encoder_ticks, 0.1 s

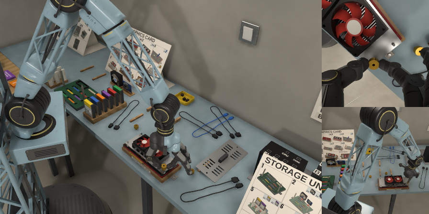R joints 17 25 -14 123 10 33 -21, 525 -259 72, 0 0 -100, 95 -30 0, 16, tips 0 -24 176, 30 95 177, 0 15 178, -30 95 176. Torso joints 434. Base. Camera 275 -1038 983, 23 76 -61, 96 -28 0
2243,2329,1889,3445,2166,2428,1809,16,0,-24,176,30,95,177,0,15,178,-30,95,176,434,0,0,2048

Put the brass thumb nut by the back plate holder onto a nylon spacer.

2243,2327,1888,3444,2165,2432,1810,2,0,-24,175,30,95,176,0,15,177,-30,95,176,434,0,0,2048
